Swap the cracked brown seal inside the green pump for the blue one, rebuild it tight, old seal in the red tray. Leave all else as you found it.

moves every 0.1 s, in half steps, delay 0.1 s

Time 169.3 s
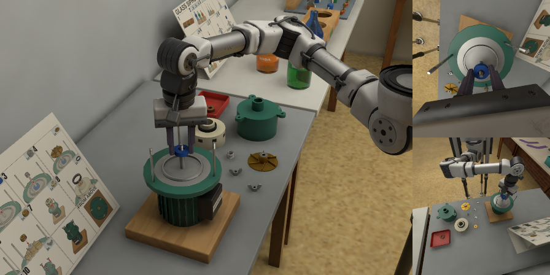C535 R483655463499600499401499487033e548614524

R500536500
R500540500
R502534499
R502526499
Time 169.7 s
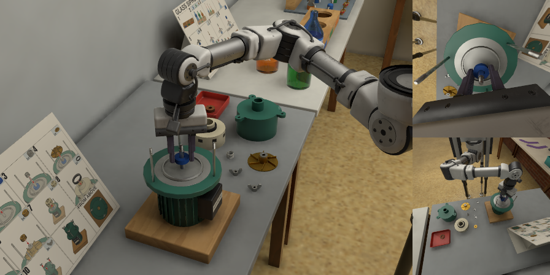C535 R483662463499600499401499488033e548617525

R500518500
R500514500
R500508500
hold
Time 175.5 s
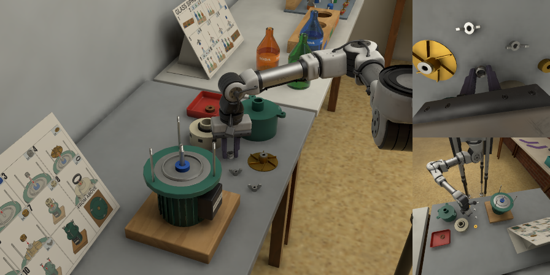C535 R515709529499600500401499487023e603638542

hold
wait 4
R500480500
R500456500500502500500
R500428500500508500500
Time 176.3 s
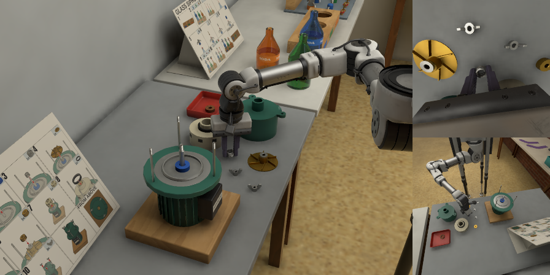C535 R515706529499600500401499487022e603637542

R501406502500512500500
R500392503500514500500e502454499
R498388501500516500500
R498388501500518500500
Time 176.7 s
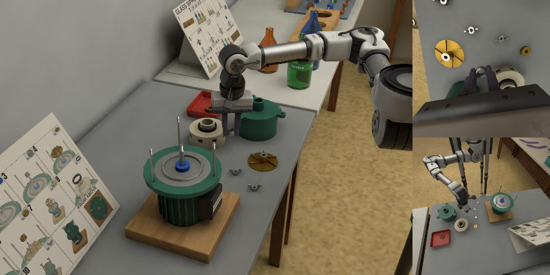C535 R515685529499600500400499496022e605628542

R500388500499518498500
R500388500499518498500
R498388497500518500500
R490392483500518500500
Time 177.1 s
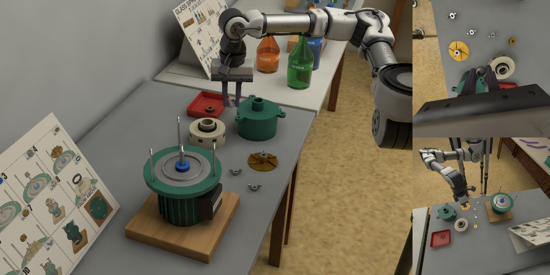C535 R515661529499600500400499509022e604616541

R482400463500520500500
R471420439500520500500
R461442419500518500500
R455468407500516500500
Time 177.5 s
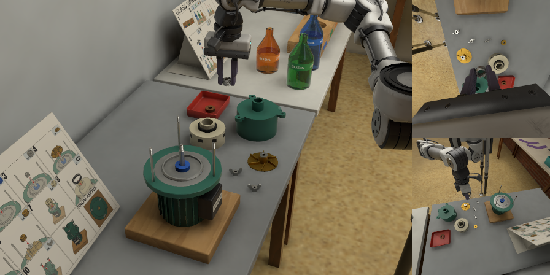C535 R510642519499600500403499523022e599603538

R450488400498514501500
R450498397498512501500
R450500397500512500500
R452500396500512500500e414500475
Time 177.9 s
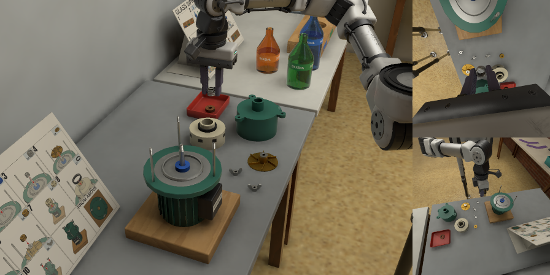C535 R500639498499600500406499533022e584596534

R452500396498512501500e411508472
R450500397498512501500
R451502399500512500500e413498461
R457512410501510502500e416520465
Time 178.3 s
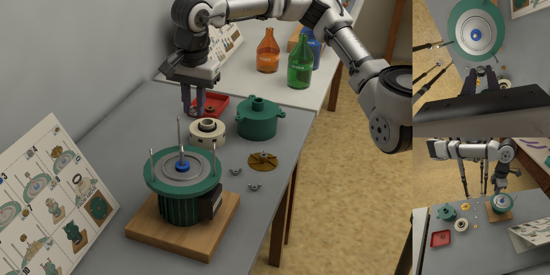C535 R489639475500600500409500542022e565595527

R465526426498508501500
R480534460
R495534486
R502524499
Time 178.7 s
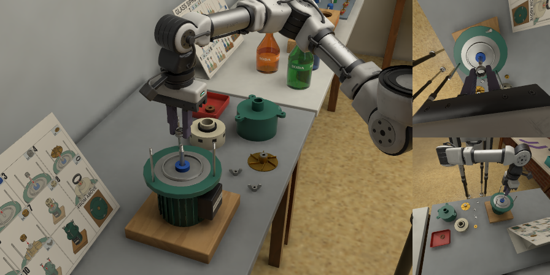C535 R483644463499600500411500546022e552599521

hold
hold
hold
R500510500
R499522498
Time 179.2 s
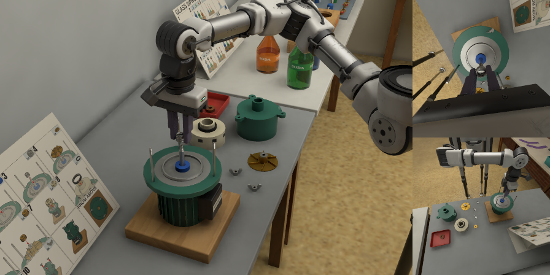C535 R483646463499600500411499546022e552600522

R499526498
R500524500500498500500
R501518502500484500500
R500510500500468500500
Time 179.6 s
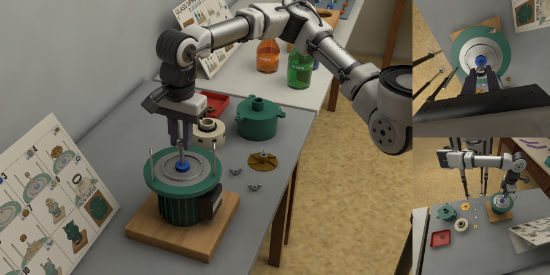C535 R483651463499600500411500546022e551602522

R500506500500460500500
R500506500500458500500
R500508500500460500500
R500508500500460500500
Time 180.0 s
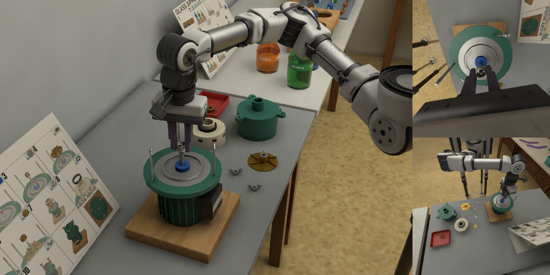C535 R483653463499600499402499520022e550605523

R500508500500460500500
R500506500500462500500
R500504500500476500500
hold
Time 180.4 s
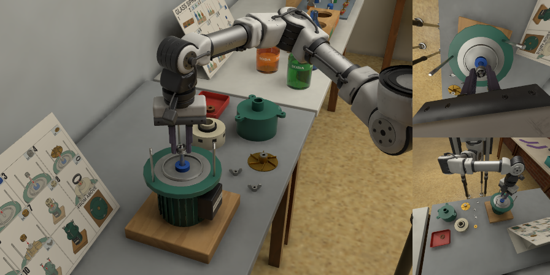C535 R483655463499600499400499491022e550609524

hold
hold
R502514499
R502528499
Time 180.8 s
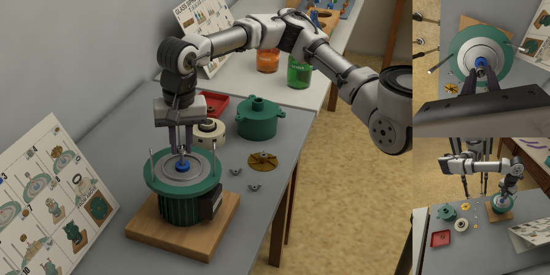C535 R483655463499600499401499488022e550609524

R500534500
R499530498500498500500
R499524498
R500518500
